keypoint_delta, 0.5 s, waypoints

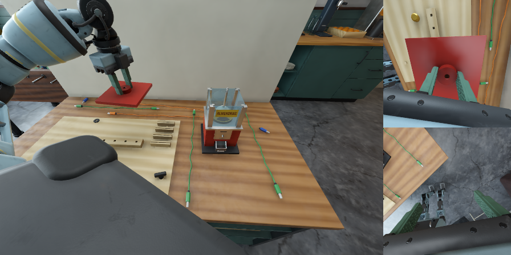R 394 116 18, -1 100 0, 85 1 -53, 110. L -237 250 446, 0 100 0, 40 0 91, 38. Base. Head 32 45. Camera 521, 0 71 70, 100 0 0

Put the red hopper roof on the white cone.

R500500500 L690446503492501494507501510 B500500500
